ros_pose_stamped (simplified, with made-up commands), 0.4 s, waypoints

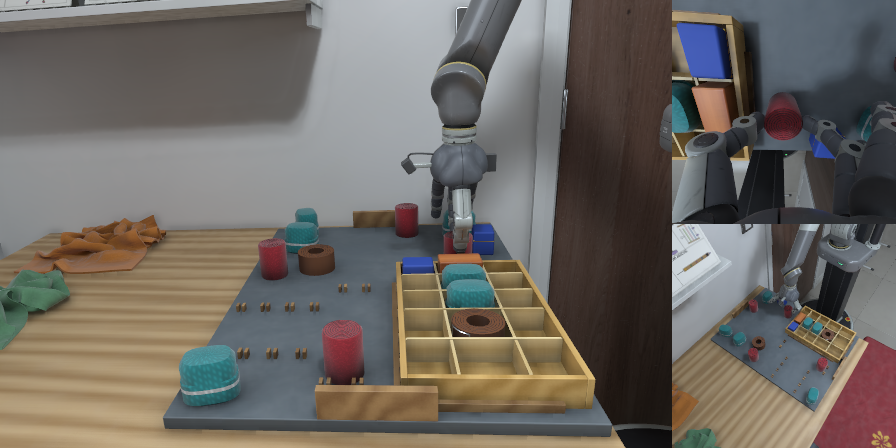R 504 -1 88, 0 -3 -100, 13 -99 3, 47, tips 0 -37 175, 30 115 165, 0 33 177, -30 113 166. Camera 504 932 423, 23 -92 -31, -97 -22 -6
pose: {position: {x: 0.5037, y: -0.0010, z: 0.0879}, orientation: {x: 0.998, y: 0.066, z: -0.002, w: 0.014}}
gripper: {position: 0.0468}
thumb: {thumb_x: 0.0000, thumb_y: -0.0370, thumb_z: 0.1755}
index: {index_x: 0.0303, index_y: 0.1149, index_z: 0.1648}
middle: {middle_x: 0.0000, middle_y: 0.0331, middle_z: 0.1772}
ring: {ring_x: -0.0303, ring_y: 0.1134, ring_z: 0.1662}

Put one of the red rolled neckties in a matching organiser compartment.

pose: {position: {x: 0.5037, y: -0.0008, z: 0.0979}, orientation: {x: 0.998, y: 0.061, z: -0.003, w: 0.020}}
gripper: {position: 0.0323}
thumb: {thumb_x: 0.0000, thumb_y: -0.0224, thumb_z: 0.1725}
index: {index_x: 0.0303, index_y: 0.1022, index_z: 0.1733}
middle: {middle_x: 0.0000, middle_y: 0.0143, middle_z: 0.1724}
ring: {ring_x: -0.0303, ring_y: 0.1001, ring_z: 0.1745}
